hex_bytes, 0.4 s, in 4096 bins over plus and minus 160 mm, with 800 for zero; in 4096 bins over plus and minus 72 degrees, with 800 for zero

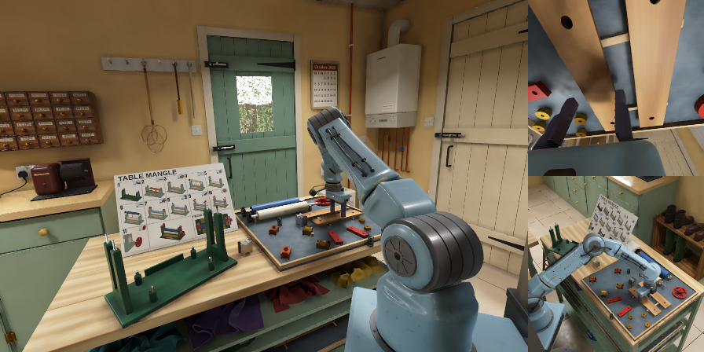R 275 382 998, 0 100 0, -39 0 92, 57. Base. Camera 1291, -1 21 98, 100 6 0

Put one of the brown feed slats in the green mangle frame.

8067EE8ED800800800340800800800
